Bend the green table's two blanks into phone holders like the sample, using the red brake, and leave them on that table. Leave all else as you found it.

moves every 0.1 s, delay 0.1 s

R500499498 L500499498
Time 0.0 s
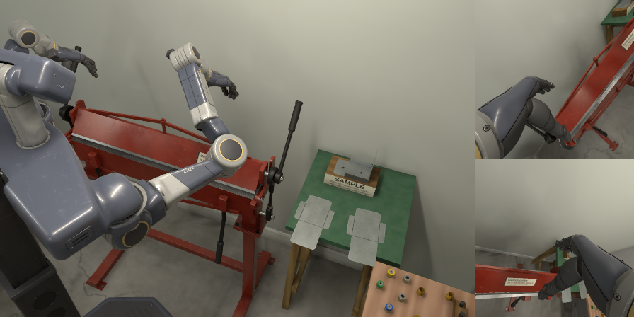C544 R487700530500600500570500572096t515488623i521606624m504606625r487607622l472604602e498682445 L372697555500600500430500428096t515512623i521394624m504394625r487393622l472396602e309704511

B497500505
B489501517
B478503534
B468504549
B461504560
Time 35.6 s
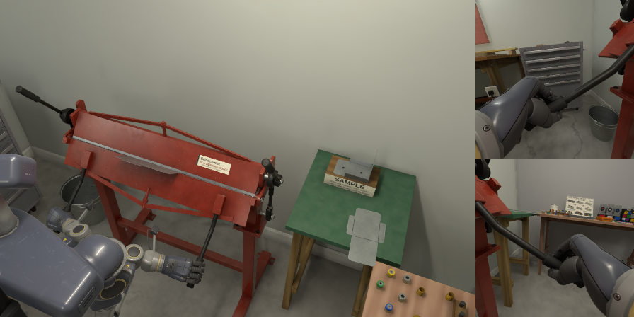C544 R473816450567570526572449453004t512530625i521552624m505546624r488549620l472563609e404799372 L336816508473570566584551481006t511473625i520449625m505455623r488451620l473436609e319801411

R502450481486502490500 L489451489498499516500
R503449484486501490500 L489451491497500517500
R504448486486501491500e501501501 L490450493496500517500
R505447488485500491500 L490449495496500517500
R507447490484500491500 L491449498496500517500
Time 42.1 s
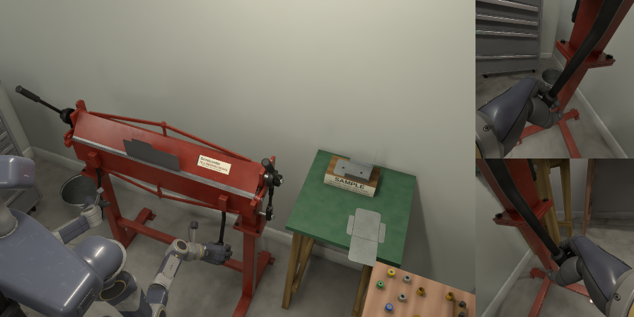C544 R490854496521569569595503468033t515523624i521571625m504571625r488572621l472570609e439802395 L360854553536569562588498453021t515476624i519439624m505439623r487436620l473430609e327803442

R499497497l500507500 L498497498i502488501m499487502r501490502l500492500
R498495495 L497495496i501494500l499498500
R498492492 L495492493r500496500
R497486486 L493486488m500498500
R494480481 L491481483
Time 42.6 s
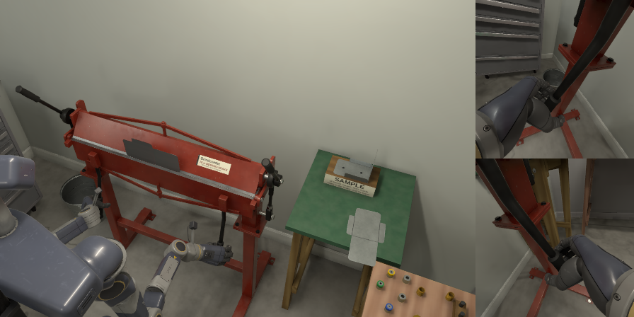C544 R489850493521570569595503468040t515519624i521574625m504574625r488575621l472577609e434803391 L358850550536570562588498453040t515481624i521426625m504426625r488426621l472423609e326803437

R492475479500499500500 L488477481501499499500
R492472480498498499500 L487473483502499498500
R493465483496495498500 L487468487504498497500
R493459486494492498500 L486463491507497496500
R493453489492489497500 L485458495510495494500
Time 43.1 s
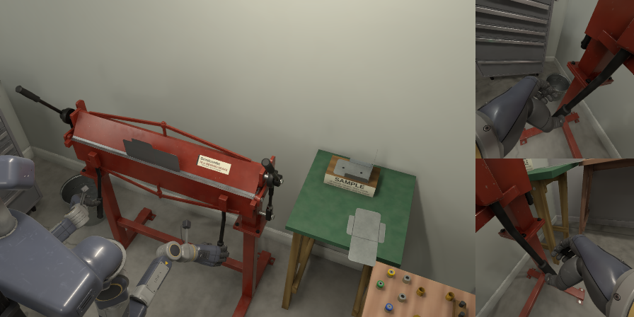C544 R485833483517573566597499475040t515519624i521574625m504574625r488575621l472577609e419803384 L351834542536564568589496455040t515481624i521426625m504426625r488425621l472423609e325803423

R493448492491487496500 L484454498512494493500
R493446494490486496500 L483452500513494492500
R493446494489486497500 L483451501513493492500
R492446495490486497500 L484452501513493492500
R491447497491486497500 L485452501513494492500
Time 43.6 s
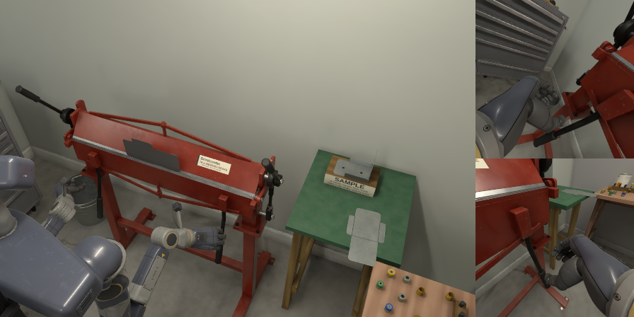C544 R481804479507583555600491501040t515519624i521574625m504574625r488575621l472577609e425804386 L342807542535541584593492465040t515481624i521426625m504426625r488425621l472423609e325803418

R489450500492485498500e549496521 L484451502513495492500
R488453503493485498500 L483451503513496493500
R487455507494485499500 L483452503513497494500
R484457512495485500500 L483452504513498495500
R482459517497485501500 L482453505513499496500
